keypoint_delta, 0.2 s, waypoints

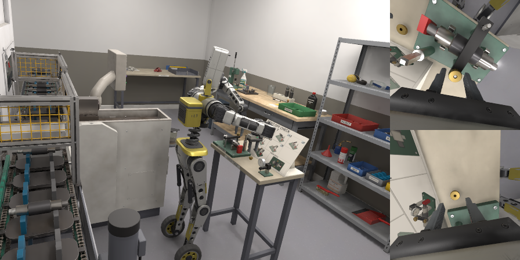R 516 785 1959, -1 100 -1, -89 -1 -45, 50. L 430 734 2139, 0 100 0, -69 0 73, 42. Base. Camera 862, 4 33 94, 99 -12 0

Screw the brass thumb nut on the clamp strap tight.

R500500500 L500500499486500482513500520 B500500500
